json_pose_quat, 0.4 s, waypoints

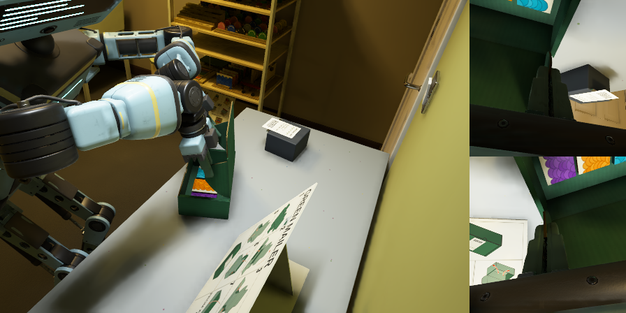R 573 -121 154, 31 -1 -95, 6 100 1, 2. L 565 68 141, 59 2 -81, -4 100 0, 2. Base. Camera 659 -756 705, -3 79 -62, 99 10 7
{"right": {"position": [0.573, -0.121, 0.154], "rotation": [0.157, 0.031, 0.987, 0.000], "gripper": 0.002}, "left": {"position": [0.565, 0.068, 0.141], "rotation": [0.311, -0.020, 0.950, 0.006], "gripper": 0.002}, "base": [0.000, 0.000, 0.000]}

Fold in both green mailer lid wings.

{"right": {"position": [0.549, -0.121, 0.131], "rotation": [0.318, 0.031, 0.947, -0.002], "gripper": 0.000}, "left": {"position": [0.545, 0.066, 0.116], "rotation": [0.462, -0.023, 0.886, 0.004], "gripper": 0.000}}
